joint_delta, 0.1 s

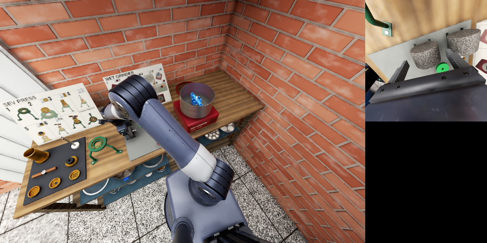R joints -40 55 70 -6 47 -55, 510 349 88, 15 2 -99, 98 14 15, 98. Torso joints 541. Base. Camera 10 133 757, 55 -18 -81, -31 -95 0

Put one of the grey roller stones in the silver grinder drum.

R503534491497474501500
